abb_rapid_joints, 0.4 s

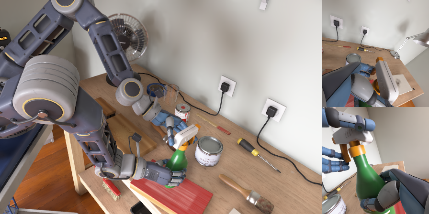R joints 4 51 20 120 8 -66 56, 791 -2 149, 68 63 -38, 70 -71 7, 44, tips 13 7 104, 17 64 105, 2 63 105, -11 62 102. L joints 34 42 54 115 32 -27 36, 797 6 257, 51 -77 -38, -67 -64 38, 81, tips 12 18 100, 19 -89 104, 4 -89 105, -11 -86 102. Torso joints 640. Camera 699 -515 752, 3 81 -59, 100 3 9
T_ROB_R: MoveAbsJ [4.0,51.3,19.6,119.9,7.9,-66.4,55.8], vmax, fine, tool0;
T_ROB_R: g_MoveTo 43.6;
T_ROB_R: Set_thumb [12.9,7.2,104.4];
T_ROB_R: Set_index [16.6,63.7,105.1];
T_ROB_R: Set_middle [2.2,63.0,105.3];
T_ROB_R: Set_ring [-10.9,61.8,101.9];
T_ROB_L: MoveAbsJ [33.9,41.6,54.1,115.1,32.2,-26.6,35.6], vmax, fine, tool0;
T_ROB_L: g_MoveTo 80.6;
T_ROB_L: Set_thumb [12.3,17.6,100.5];
T_ROB_L: Set_index [18.6,-88.8,104.4];
T_ROB_L: Set_middle [3.9,-89.4,104.6];
T_ROB_L: Set_ring [-10.5,-86.5,101.6];
Set_torso [640.2];

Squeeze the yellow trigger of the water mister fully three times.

T_ROB_R: MoveAbsJ [3.8,51.2,19.5,120.0,8.2,-66.8,55.5], vmax, fine, tool0;
T_ROB_R: g_MoveTo 29.1;
T_ROB_R: Set_thumb [15.1,54.1,88.5];
T_ROB_R: Set_index [16.9,37.2,96.4];
T_ROB_R: Set_middle [3.3,49.1,101.2];
T_ROB_R: Set_ring [-10.4,55.0,100.5];
T_ROB_L: MoveAbsJ [44.7,36.5,59.2,120.8,28.8,-22.5,38.4], vmax, fine, tool0;
T_ROB_L: Set_thumb [10.0,25.8,93.4];
T_ROB_L: Set_index [17.4,-101.5,96.2];
T_ROB_L: Set_middle [3.4,-102.0,97.5];
T_ROB_L: Set_ring [-10.5,-102.4,94.6];
